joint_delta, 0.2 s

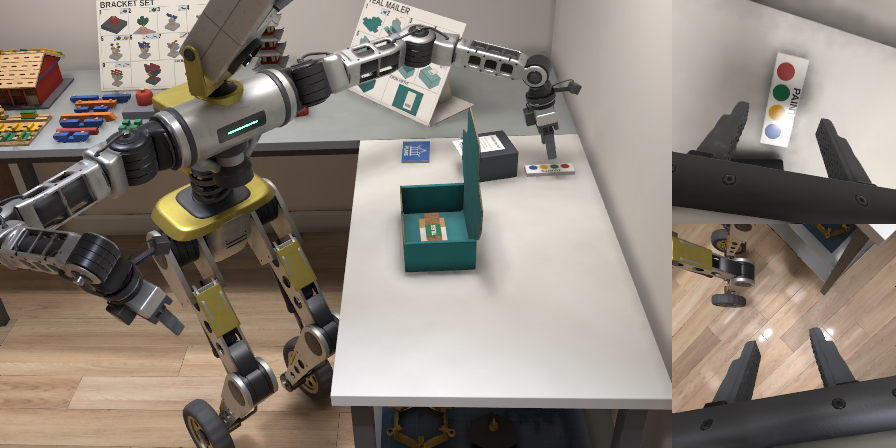R joints 85 80 -72 97 115 -100 -81, 378 -363 194, -9 40 -91, 97 23 0, 50. L joints 112 83 -127 56 96 -68 20, 370 704 75, 14 16 -98, 74 -67 0, 68. Torso joints 318. Base. Camera 1312 -683 1017, -65 49 -58, 64 76 -8

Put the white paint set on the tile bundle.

R543500460498508499500500 L438485510480536540491500 T495 B500500500
